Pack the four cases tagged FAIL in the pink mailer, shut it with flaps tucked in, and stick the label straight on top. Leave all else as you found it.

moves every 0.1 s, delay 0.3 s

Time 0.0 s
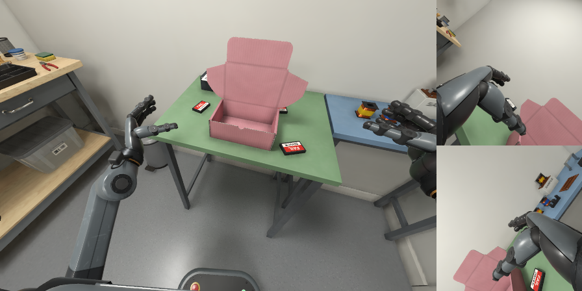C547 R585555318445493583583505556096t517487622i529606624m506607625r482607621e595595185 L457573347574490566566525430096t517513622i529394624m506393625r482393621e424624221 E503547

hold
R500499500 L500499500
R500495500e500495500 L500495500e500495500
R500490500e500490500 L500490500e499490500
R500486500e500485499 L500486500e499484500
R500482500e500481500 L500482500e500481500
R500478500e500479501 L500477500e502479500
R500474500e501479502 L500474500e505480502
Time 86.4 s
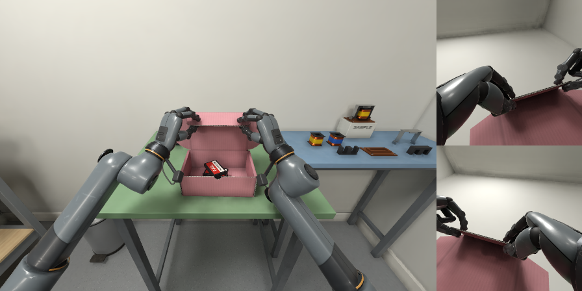C530 R517550367444513581501401517006t515535624i524556625m506560625r486543556e582621265 L481548369556514582501598483006t515468623i524447622m506444625r486457557e400610270 E500530

R502501500i501515497m500512498r500499505 L498500498t501505500i501491500r500501505
R505500495t501496500r500499504 L495499493
R508498489i500503500r500499503 L493498488i500498500
R509497485i499494502m500496501 L491497486
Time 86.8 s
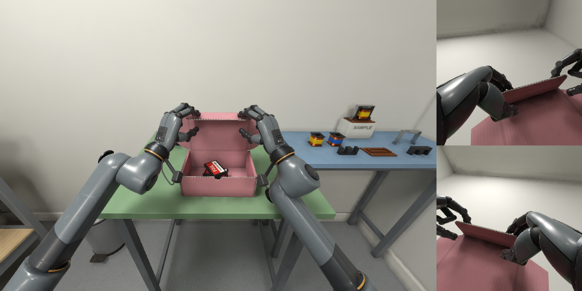C530 R517550366444514581501402517044t516520624i527581622m506581623r487541563e582621265 L480549368556514582501598482039t517481623i526426625m506425624r487460565e400610270 E500530

R510497486499500500500i499492503m500494502 L490497487
R511496491493501500500i499492502m500494501 L488497492494501498500
R513494496487502501500i499493501m500495500 L486495497488503497500i500501500
R513493499484502502500e548456504 L486494502485504496500
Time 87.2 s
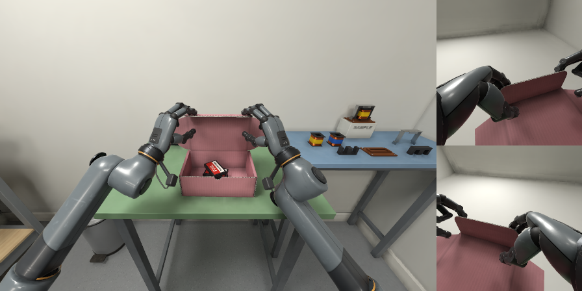C530 R520549362443514581501402518046t517518624i527582623m506581624r487540566e587620261 L477548364556514582501598482041t517482623i526424625m506424624r487460566e396610265 E500530

R512494501482502503500i500496500m500498500e542452505 L487494505484504496500
R511494504482502503500e536450505 L487495507483504496500e481471504
R510494505482502503500e529451504 L488496507483504496500e483470503
R509494506482502503500e522452504 L489497508483503496500e485468502
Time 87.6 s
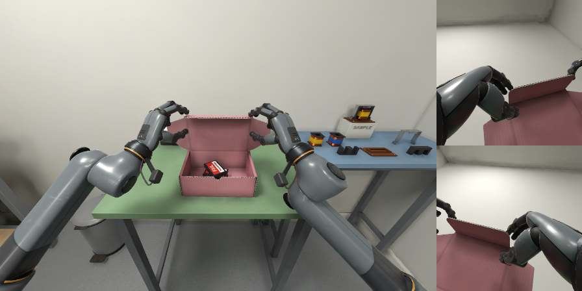C530 R525548360444528578504407536040t517518624i526575625m506576624r487540566e606603262 L471546363560525576504594465040t517482623i526425625m506424624r487460566e387600265 E500530

R509493506481502503500i500501500e517454503 L490497508483503496500e487469503
R509493507482502504500e513457503 L491497507483503496500
R509494509482502504500i500502500e509459504 L492499508483503496500
R509495511482501504500 L492500509483503497500
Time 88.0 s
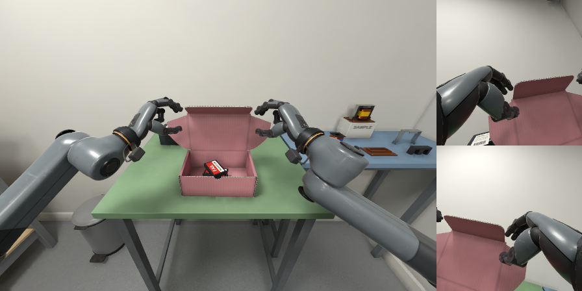C530 R529546362444546569509421560039t517518624i526573625m506575624r487540566e616583263 L467545366566539564507582443040t517482623i526425625m506424624r487460566e381587266 E500530

R509495512482500505500 L492502510483503497500
R509495513482499506500 L490502510483503496500
R510497514482499506500 L489501512482503496500
R511498515483498507500 L487501513482503497500
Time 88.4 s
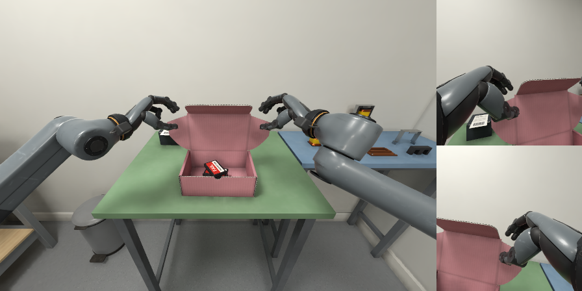C530 R533545367441561554515443581040t517518624i526575625m506575624r487540566e619568265 L463545369571552547508561421040t517482623i526425625m506424624r487460566e380579269 E500530

R512499516483497507500 L486501514483503497500
R515501516484495508500 L485501515483503497500
R517503516485493508500 L484501516483503497500
R519506517486492508500 L484501516483503497500
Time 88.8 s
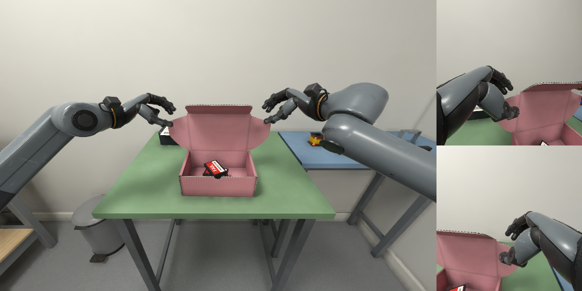C530 R537544372435566537517464592040t517518624i526575625m506575624r487540566e618560268 L458546373575558531507541409040t517482623i526425625m506424624r487460566e382576275 E500530

R519507516486492509500 L486501516484503496500
R517510515488491509500 L489504515485503496500
R513512513490491507500 L493506513486503497500
R507508508494494504500 L496504508491501499500
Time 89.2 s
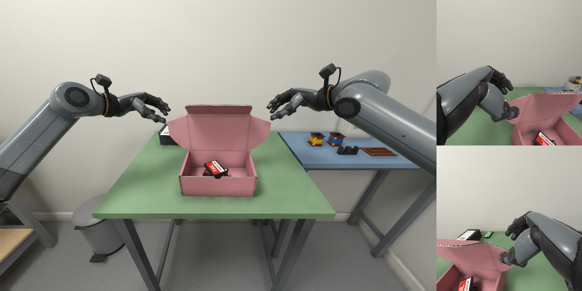C530 R544546378424564515509488599040t517518624i526575625m506575624r487540566e615560274 L452546379580559512503516401040t517482623i526425625m506424624r487460566e387572282 E500530

R502502502 L499501502497500500500
hold
R500499498500501500500
hold
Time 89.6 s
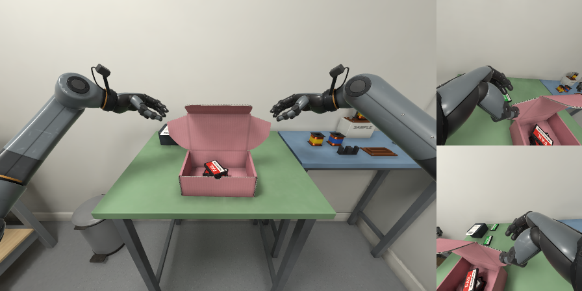C530 R548549382418557499499500600040t517518624i526575625m506575624r487540566e611562279 L449548383582557500500499400040t517482623i526425625m506424624r487460566e390569286 E500530

hold
R493505499t500503500i500496500m500498500 L507505500t500497500i500503500m500502500
R486509497t500505500i499494500m500495500e502500497 L513509498500501500500t500495500i500505500m500505500
R484511496500501500500t500505500 L516512498
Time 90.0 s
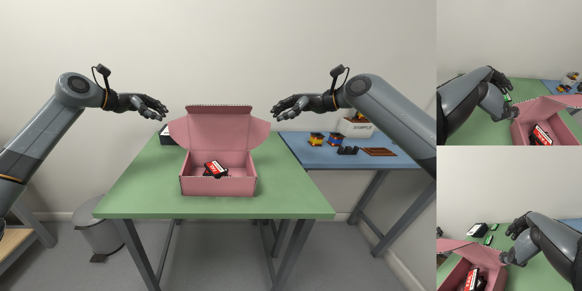C530 R548549382418557499500500600040t517518624i526575625m506575624r487540566e612562279 L449548383582557500501500400040t517482623i526425625m506424624r487460566e390570287 E500530

R485511497t500505500i499494500m500495500 L516511499500501500500t500496500i500505500m500505500
R484512496500501500500t500504500i499494500m500495500 L516512498t500496500i500505500m500505500
R485511497500501500500t500504500i499494500m500495500 L514511498501501500500i500505500m500505500
R491506498500501500500t500504500i499494500m500495500 L509507499t500496500i500505500m500505500
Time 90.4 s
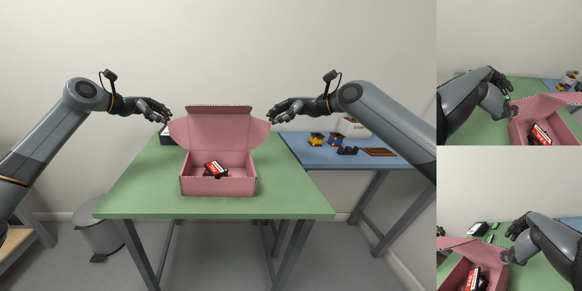C530 R543553381418558500500500600030t517523624i526569625m506570624r487540566e612563278 L454552383582558499500500400031t517477623i526430625m506429624r487460566e391572287 E500530

R496502499t500504500i499494500m500495500 Lt500496500i500505500m500505500
Rt500505500i499493500m500495500 Lt500496500i500505500m500505500
Rt500505500i499493499m500495500 Lt500496500i500505500m500505500
Rt500505500i499493499m500495500 Lt500496500i500505500m500505500
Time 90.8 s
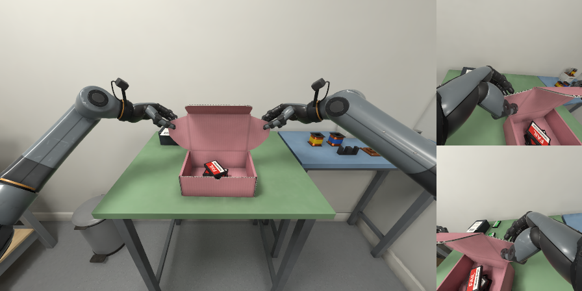C530 R538557380418558501502500600017t517528624i525561625m506563624r487540566e612564277 L459556382582558499498500400019t517472624i525437625m506436624r487460566e391574287 E500530

R500500499500501500500t500505500m500495500 L500500499500499500500t500496500i500505500m500505500
R500500496500508500500t500505500i500499500m500495500 L500500496500492500500t500495500i499505500m500505500
R499500493500516500500t500505500i500501500m500495500 L501500492500485500500t500495500i499506500m500505500
R498499490500519500500t500502499i500499499m500499499 L501499489500481500500t500495500m500505500
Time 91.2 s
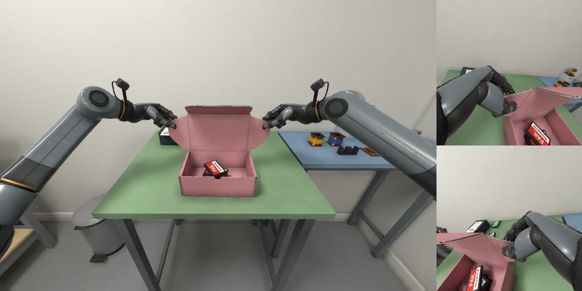C530 R538557380418557501502500600006t517533624i524554625m506558625r487540566e613564277 L459555382582558499499500400010t517468624i524442625m506441625r487460566e391574287 E500530

R497499489500519500500t501507498i500495499m500497498r500500499 L502499489500480500500t500495500m500500499
R496500490500519500500t502512496i499493498m500495497r500500497 L503500490500480500500t500497499i500502499m500502499
R496501490500520500500t502514495i499493497m500493496 L504500490500481500500t501492497i500505498m500505497r500500498
R494501489500520500500i499492497m500492496r500500497 L506500489499481500500t502487495i499508497m500509496r500500497
